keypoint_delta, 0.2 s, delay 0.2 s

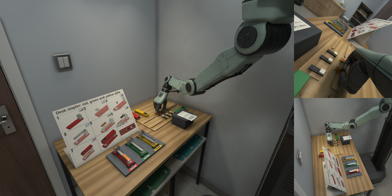R 99 587 1033, 0 100 0, -74 0 -67, 0, tips 22 42 129, 25 68 131, 8 52 82, -13 49 73. Base. Camera 1383, -1 41 91, 100 2 0

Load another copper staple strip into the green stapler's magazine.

R497482494503500503496500497t501508496i501493497m500501494r500501495 B500500500
